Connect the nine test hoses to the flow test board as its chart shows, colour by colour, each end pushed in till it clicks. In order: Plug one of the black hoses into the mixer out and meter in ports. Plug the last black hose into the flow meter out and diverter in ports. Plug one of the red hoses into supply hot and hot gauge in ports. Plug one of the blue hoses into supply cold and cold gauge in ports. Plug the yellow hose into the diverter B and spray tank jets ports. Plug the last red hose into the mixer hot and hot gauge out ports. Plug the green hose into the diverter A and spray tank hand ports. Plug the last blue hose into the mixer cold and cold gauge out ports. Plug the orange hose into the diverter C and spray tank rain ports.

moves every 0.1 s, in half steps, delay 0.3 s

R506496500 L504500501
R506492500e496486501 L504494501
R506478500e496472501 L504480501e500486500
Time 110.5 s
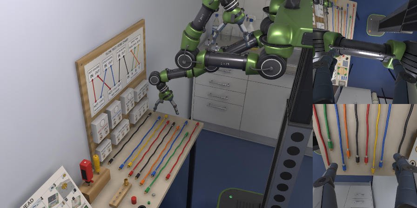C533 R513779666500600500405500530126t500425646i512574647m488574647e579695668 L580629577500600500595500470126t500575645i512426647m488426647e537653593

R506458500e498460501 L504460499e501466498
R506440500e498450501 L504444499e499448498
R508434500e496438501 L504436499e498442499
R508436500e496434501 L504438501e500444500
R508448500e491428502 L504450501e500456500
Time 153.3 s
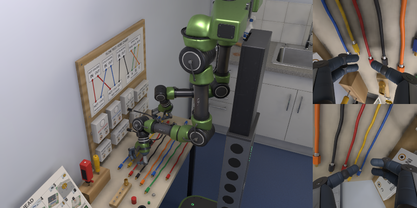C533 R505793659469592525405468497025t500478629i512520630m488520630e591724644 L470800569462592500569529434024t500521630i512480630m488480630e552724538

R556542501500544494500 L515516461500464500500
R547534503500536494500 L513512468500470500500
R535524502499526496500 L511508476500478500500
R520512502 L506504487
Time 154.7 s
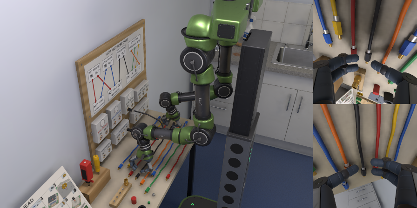C533 R520805660487593533411474538025t500478629i512520630m488520630e595724644 L474804558465593487588528461024t500521630i512480630m488480630e553724538

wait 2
L502510499497500495500
L501522498496502493500
L501536498495502490500
L499542498496502491500
L501536498
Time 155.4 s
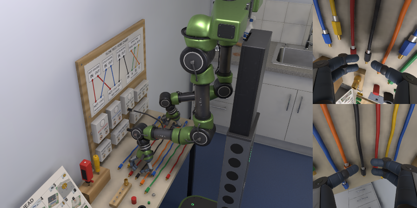C533 R520804661487593533411474538025t500478629i512520630m488520630e595724644 L474806558467593486588526461024t500521630i512480630m488480630e552724539

L501524498
hold
L502504501
L502504501500500500500
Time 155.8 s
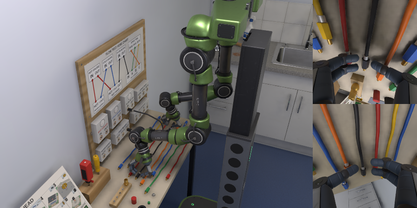C533 R520804661487593533411474538025t500478629i512520630m488520630e595724644 L473812558471594484589521460023t500521629i512480630m488480630e548724541

hold
hold
Lt500498501i500504500m500504500
L502506501t500497501
L502508501t500497501i500504500m500505500
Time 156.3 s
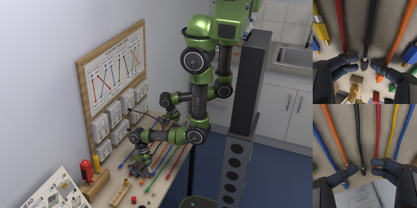C533 R520804660487593533411474538025t500478629i512520630m488520630e595724644 L474812557471594484589521459023t500520628i512480630m488480630e547724541

L502510501t500497501i500504500m500505500
L500510500t500497502i500504501
Li500504500m500499500
Lt500503502i500500501m500501500
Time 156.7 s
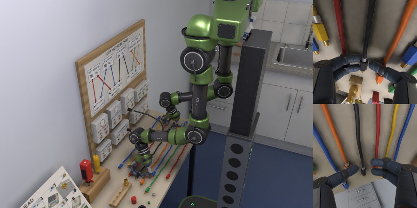C533 R520804661487593533411474538025t500478629i512520630m488520630e595724644 L474813557471594484589520459014t500515627i512484630m488485630e547724541

Lt500495498i500506497m500507497
Lt500488492i500512493m500514493
L498502499t500482488i500517490m500518490
L500488500501500502500
